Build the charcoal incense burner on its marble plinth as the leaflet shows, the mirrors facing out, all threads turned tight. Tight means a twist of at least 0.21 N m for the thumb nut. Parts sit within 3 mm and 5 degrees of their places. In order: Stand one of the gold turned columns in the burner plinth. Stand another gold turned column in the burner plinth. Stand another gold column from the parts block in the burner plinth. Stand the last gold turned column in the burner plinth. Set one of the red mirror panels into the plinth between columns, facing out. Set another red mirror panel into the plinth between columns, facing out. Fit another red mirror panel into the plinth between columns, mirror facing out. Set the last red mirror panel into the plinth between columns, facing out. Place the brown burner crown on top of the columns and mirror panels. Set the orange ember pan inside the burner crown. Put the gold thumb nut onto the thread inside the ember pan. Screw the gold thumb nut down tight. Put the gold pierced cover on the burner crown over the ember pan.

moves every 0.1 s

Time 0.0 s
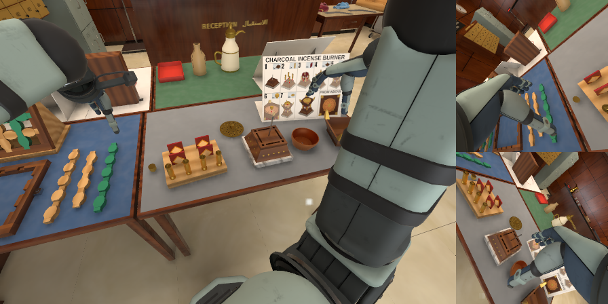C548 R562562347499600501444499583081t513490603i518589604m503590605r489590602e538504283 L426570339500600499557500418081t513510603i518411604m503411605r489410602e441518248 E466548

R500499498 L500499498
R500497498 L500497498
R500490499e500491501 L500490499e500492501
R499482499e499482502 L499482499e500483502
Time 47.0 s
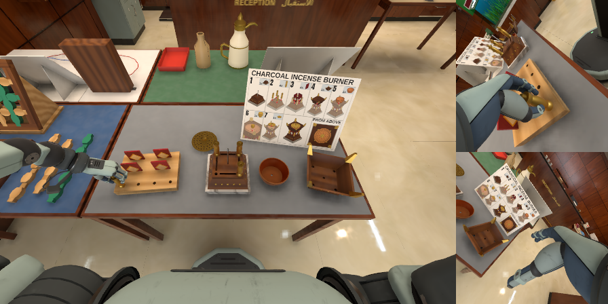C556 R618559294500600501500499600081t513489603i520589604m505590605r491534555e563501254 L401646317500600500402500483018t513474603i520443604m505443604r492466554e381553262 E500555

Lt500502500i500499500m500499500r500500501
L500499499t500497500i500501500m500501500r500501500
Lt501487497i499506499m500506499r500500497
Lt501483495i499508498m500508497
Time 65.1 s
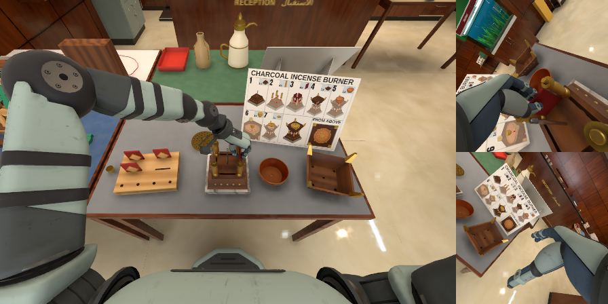C556 R618559293500600501500499600081t513489603i520589604m505590605r491534555e562501253 L510628333503600500400502505005t512470604i519451606m504452606r492464547e441537300 E500555

Li500495499m501495499r500501504
Lt500503500i501497500r500501504
L499498499m501499500r500501505
L499489499t501500500r500501504
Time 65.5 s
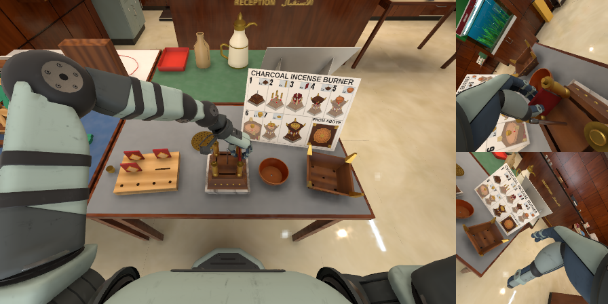C556 R618559293500600501500499600081t513489603i520589604m505590605r491534555e562501253 L510628333502600500400502506015t512474604i520447606m505447605r492465551e441537300 E500555

L499477499r500501504
L498459499
L494447498500502500500e488477483
L476456498500508500500
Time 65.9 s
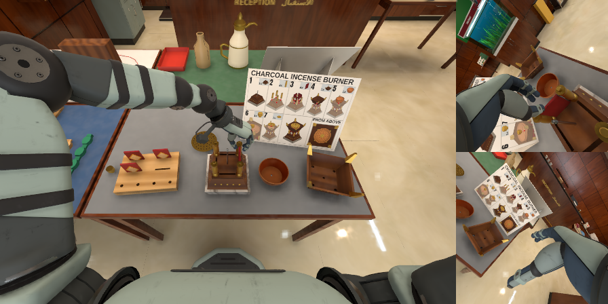C556 R618559293500600501500499600081t513489603i520589604m505590605r491534555e562501253 L509613333503600500400503507015t513474604i520447606m505447605r492466555e438529295 E500555

L455477499500515501500t500501500i500499500m500499500
L441497500500521501500
L437509501500524500500
L436516500500525500500t500503500i500498500m500498500
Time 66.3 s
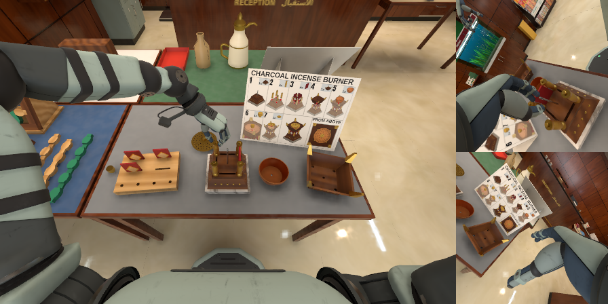C556 R618559294500600501500499600081t513489603i520589604m505590605r491534555e563501253 L487609333502600500406502534016t513475604i520446606m505446605r492466555e429528291 E500555

L437517499500526501500t500501500i500499500m500499500
L438516498500527501500t500502500i500498500m500497500
L438516498500527501500m500498500
L437517499500527501500
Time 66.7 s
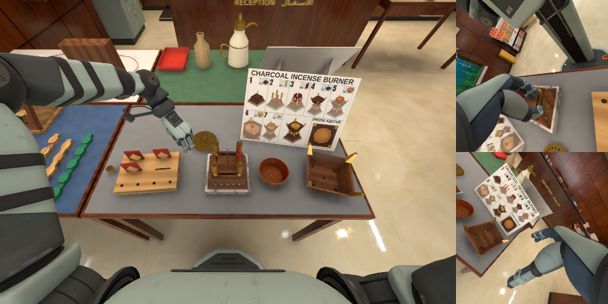C556 R618559293500600501500499600081t513489603i520589604m505590605r491534555e563501253 L461616333502600499425502567020t513477604i520444606m505444605r492466555e426531293 E500555

L438517500500528502500t500501500
L438516500501527502500
L438516499501526501500
L437517498501525501500
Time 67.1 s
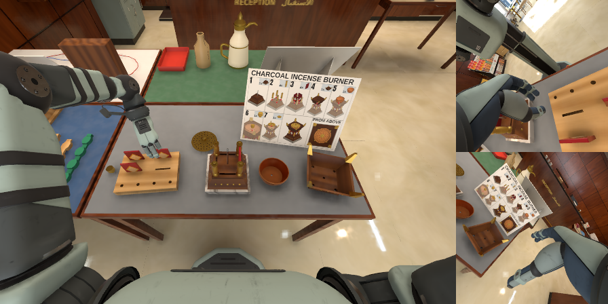C556 R618559293500600501500499600081t513489603i520589604m505590605r491534555e563501253 L437622333501600500452501588021t512478604i520444606m505443606r492466555e429536297 E500555

L438517499501524501500
L445521499500521501500
L454526499500518501500e494535513
L471525499500512500500e494533511
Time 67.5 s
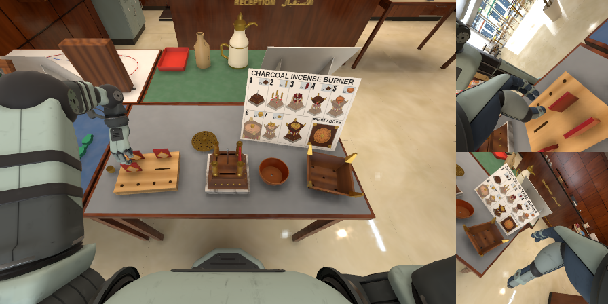C556 R618559293500600501500499600081t513489603i520589604m505590605r491534555e563501253 L413630333500600500483500599022t512478604i520444606m505443606r492466555e429547302 E500555

L487520499501505500500e495523506
L497511499
L500504498
hold
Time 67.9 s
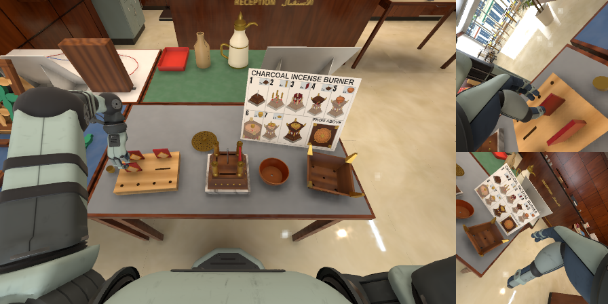C556 R618559293500600501500499600081t513489603i520589604m505590605r491534555e563501253 L407637332500600500491500600022t512478604i520444606m505443606r492466555e428553304 E500555

hold
hold
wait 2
L501499499
hold
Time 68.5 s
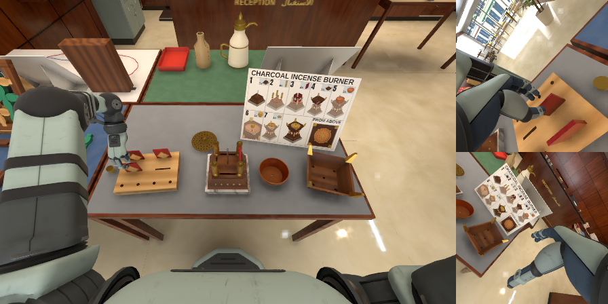C556 R618559293500600501500499600081t513489603i520589604m505590605r491534555e563501253 L407637333500600500491500600022t512478604i520444606m505443606r492466555e428553304 E500555

hold
hold
L500508499t500499500i500501500m500501500
L500515498499500500500t500498500i500504500m500502500
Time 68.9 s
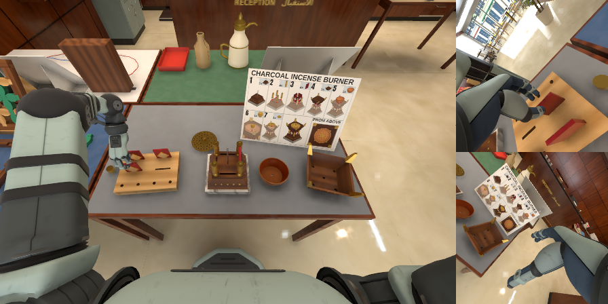C556 R618559293500600501500499600081t513489603i520589604m505590605r491534555e563501253 L407638333500600500491500600022t512478604i520444606m505443606r492466555e428554304 E500555

L500516498i500503499
L500513499t501491498i499506498m500504498r500500499
L500507499t500498500i500501500m500503500r500500501
Lt500495499i500503500m500503499r500499500
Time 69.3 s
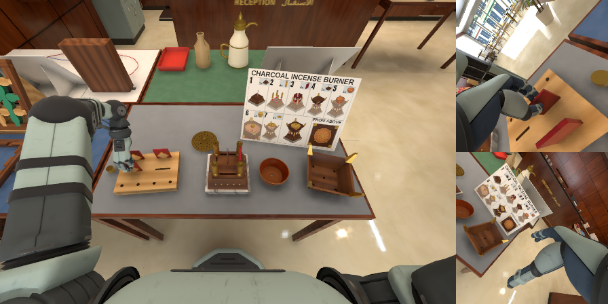C556 R618559293500600501500499600081t513489603i520589604m505590605r491534555e563501253 L407644333500600499491501600012t513472604i520449605m505447605r492466555e427558305 E500555

Lt501491497i500505498m500505498r500500498
Lt500500501i500502500m500501500r500500501
Lt500500501i500503500m500503501r500500501
Lt499506502i500496502
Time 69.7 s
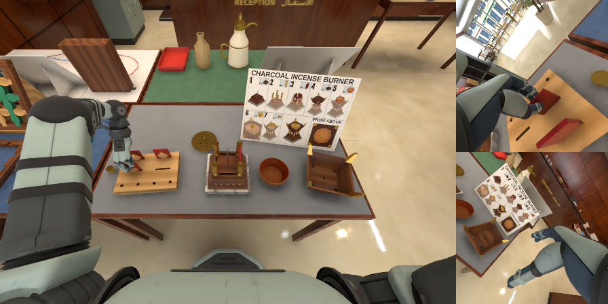C556 R618559293500600501500499600081t513489603i520589604m505590605r491534555e563501253 L407644333500600499491501600007t513471604i520452605m505450605r492466556e427558305 E500555

Li500497501m500504501
L500500498i500497500m500505500
Lm500505500
Lm500505500
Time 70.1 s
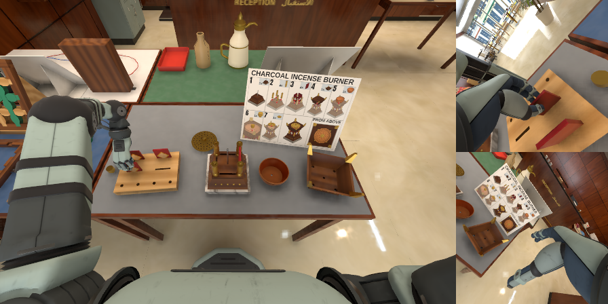C556 R618559293500600501500499600081t513489603i520589604m505590605r491534555e563501253 L407644332500600499491501600010t512474605i520449605m505455605r492466556e427558305 E500555

Lt501491498i500505499m500502498r500500499
Lt502482494i499509497m500505496r500500497
Lt503477491i498511496m499507494
Lt502482493m499509495
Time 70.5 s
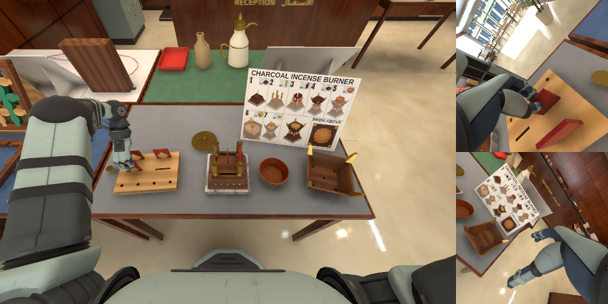C556 R618559293500600501500499600081t513489603i520589604m505590605r491534555e563501253 L407644332500600499491501600001t513468603i519454604m505455605r492466553e427558305 E500555

L500499499m499511494r500500498
Lr500500498
Lr500500498
Lr500500498
hold
Lr500500498
Lt501491497i500503499m500505497r500500499
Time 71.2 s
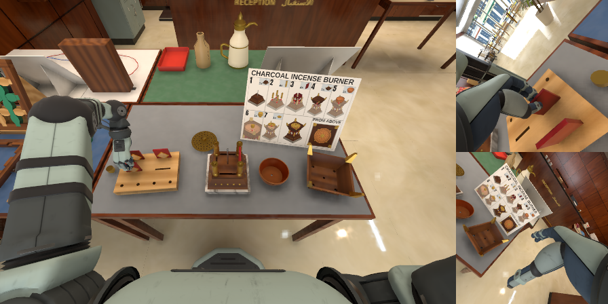C556 R618559293500600501500499600081t513489603i520589604m505590605r491534555e563501253 L407644332500600499491501600001t513468604i519454604m505455604r492466550e427558305 E500555

Lt500501500i500501500m500501500r500500501
Li500499500m500499500
hold
Lt500500499i500498500m500499500
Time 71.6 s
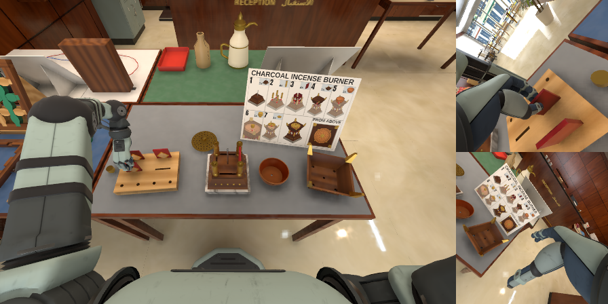C556 R618559293500600501500499600081t513489603i520589604m505590605r491534555e563501253 L407644332500600499491501600005t513470604i519453604m505453605r492466551e427558305 E500555

Lt500501500m500499500
Li501499502r500500505
Lt500502501i501501501
Li501502501
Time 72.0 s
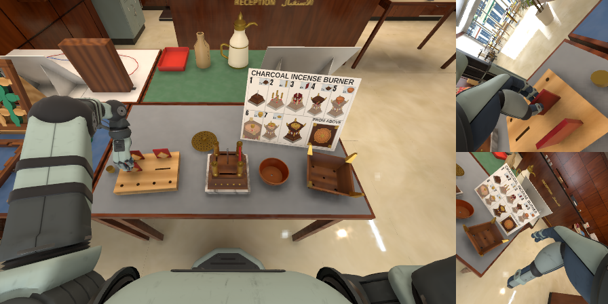C556 R618559293500600501500499600081t513489603i520589604m505590605r491534555e563501253 L407644332500600499491501600007t512472604i520452605m505453605r492466555e427558305 E500555

Li500505500r500500501
Li500505500
Lt500498500i500502500
Lt501490497i499503498m499504498r500500499
